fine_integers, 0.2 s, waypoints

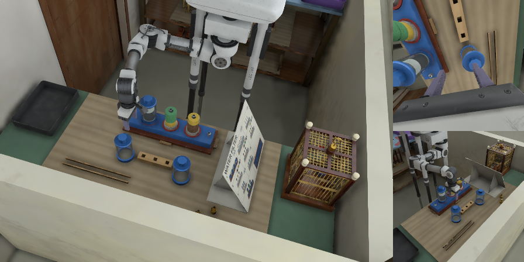R 675 -296 234, 0 1 -100, 100 -4 0, 64. Base. Camera 1520 170 1446, -59 -12 -80, -28 96 7
67515,-29641,23361,-22643,-21732,-85,6388,0,0,0

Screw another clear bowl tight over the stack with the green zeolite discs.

71006,-31780,21605,-21004,-23418,-149,6388,-5,-19,0
